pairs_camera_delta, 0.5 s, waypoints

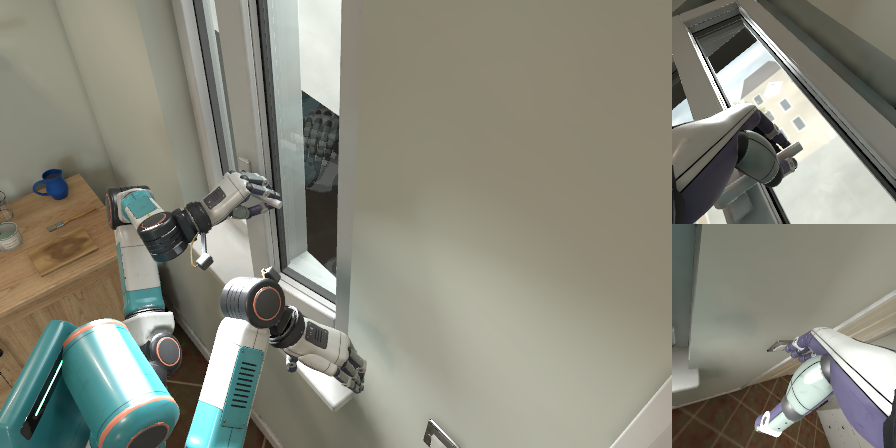R -16 244 951, -1 70 71, 100 7 -5, 93, tips 15 -10 122, 21 103 119, 4 105 123, -13 105 119, -28 101 98. L -123 -51 1106, 74 0 67, -41 80 45, 4, tips 14 -33 122, 20 -55 121, 4 -48 121, -12 -52 120, -28 -54 107. Camera 2222, 1 -70 -71

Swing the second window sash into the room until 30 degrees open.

R: position x=+0 y=+1 z=-1 rotation rx=+0.1 ry=+0.0 rz=+0.0 | L: position x=-16 y=+32 z=-36 rotation rx=+0.2 ry=-9.3 rz=-9.7 grip=-4 thumb thumb_x=+5 thumb_y=-34 thumb_z=-17 index index_x=+0 index_y=+13 index_z=-6 middle middle_x=+1 middle_y=+5 middle_z=-4 ring ring_x=+0 ring_y=+0 ring_z=+0 little little_x=+0 little_y=+0 little_z=+0
